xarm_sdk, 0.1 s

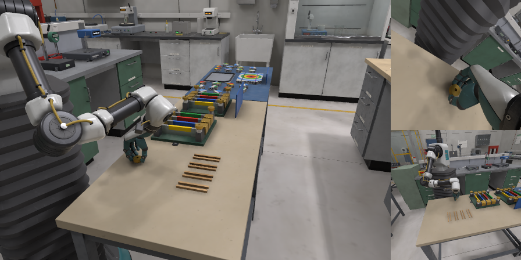R 256 -299 868, 0 -1 -100, -39 92 -1, 29, tips 15 25 124, 21 69 125, 4 70 125, -12 69 122, -28 71 109. Base. Camera -176 -1062 1381, 62 66 -43, 72 -69 -1
arm.set_servo_cartesian([256.0, -299.5, 868.1, -179.7, -0.1, -156.9])
arm.set_gripper_position(257)
arm.move_thumb(15.3, 25.4, 124.0)
arm.move_index(21.3, 69.2, 125.4)
arm.move_middle(4.4, 69.8, 125.2)
arm.move_ring(-12.5, 69.1, 122.0)
arm.move_little(-28.1, 70.8, 109.4)
base.move(0.0, 0.0, 0.0)

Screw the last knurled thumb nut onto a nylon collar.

arm.set_gripper_position(198)
arm.move_thumb(15.3, 27.5, 124.1)
arm.move_index(21.0, 65.5, 125.3)
arm.move_middle(4.4, 64.8, 125.1)
arm.move_ring(-12.5, 65.6, 122.0)
arm.move_little(-28.0, 66.8, 109.4)
base.move(-0.1, -0.1, 0.0)
